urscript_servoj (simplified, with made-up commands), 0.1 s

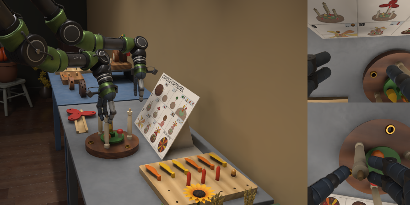R joints -52 29 52 -37 -96 -68, 457 157 166, 0 0 -100, -53 85 0, 23, tips 0 -21 145, 12 21 147, -12 18 146. L joints 27 31 52 39 -98 71, 594 402 186, 0 -3 -100, 13 -99 3, 75, tips 0 47 145, 12 -46 147, -12 -45 147. Torso joints 826. Base. Camera 539 -1180 685, 7 95 -32, 100 -7 3
right: servoj([-0.9140, 0.5079, 0.9153, -0.6500, -1.6744, -1.1931])
right: rq_move(208)
right: set_thumb([0.000, -0.021, 0.145])
right: set_index([0.012, 0.021, 0.147])
right: set_middle([-0.012, 0.018, 0.146])
left: servoj([0.4700, 0.5458, 0.9117, 0.6821, -1.7076, 1.2400])
left: rq_move(103)
left: set_thumb([0.000, 0.047, 0.145])
left: set_index([0.012, -0.046, 0.147])
left: set_middle([-0.012, -0.045, 0.147])
set_torso([0.826])
set_base([0.000, 0.000, 0.0000])

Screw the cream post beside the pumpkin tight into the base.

right: servoj([-0.9196, 0.3875, 1.1083, -0.6974, -1.4233, -1.6199])
right: rq_move(206)
right: set_middle([-0.012, 0.020, 0.147])
left: servoj([0.4700, 0.5449, 0.9135, 0.6823, -1.7083, 1.2406])
left: rq_move(102)
set_base([0.000, 0.000, -0.0001])
